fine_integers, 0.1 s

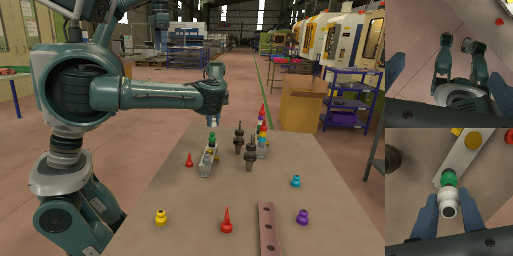R 493 28 137, 0 -1 -100, -96 -28 0, 27. L 314 160 416, 0 0 -100, 0 -100 0, 110. Base. Camera 108 -860 457, 30 89 -34, 95 -31 2
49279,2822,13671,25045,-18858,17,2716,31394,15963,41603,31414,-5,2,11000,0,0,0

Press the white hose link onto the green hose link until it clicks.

49261,2754,11783,25068,-18877,140,58,31396,15941,41611,31414,-5,2,11000,3,-4,0
